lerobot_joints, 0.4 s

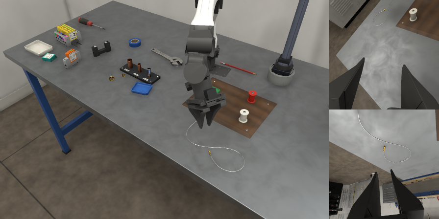R joints 20 20 88 42 72 -33, 474 -121 102, 34 45 -83, -83 55 -4, 26. L joints -19 -51 150 49 45 94, 256 208 153, 58 -54 -60, -81 -33 -49, 75. Camera 1029 119 731, -60 -41 -68, -53 85 -6
{"right_j1.pos": 19.6, "right_j2.pos": 20.2, "right_j3.pos": 88.2, "right_j4.pos": 42.2, "right_j5.pos": 72.0, "right_j6.pos": -33.0, "right_grip.pos": 35, "left_j1.pos": -19.1, "left_j2.pos": -50.9, "left_j3.pos": 150.4, "left_j4.pos": 48.7, "left_j5.pos": 45.1, "left_j6.pos": 93.6, "left_grip.pos": 100}

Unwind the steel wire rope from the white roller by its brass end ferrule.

{"right_j1.pos": 19.2, "right_j2.pos": 9.2, "right_j3.pos": 98.7, "right_j4.pos": 38.6, "right_j5.pos": 71.4, "right_j6.pos": -33.2, "right_grip.pos": 34, "left_j1.pos": -19.1, "left_j2.pos": -50.9, "left_j3.pos": 150.4, "left_j4.pos": 48.7, "left_j5.pos": 45.1, "left_j6.pos": 93.6, "left_grip.pos": 100}
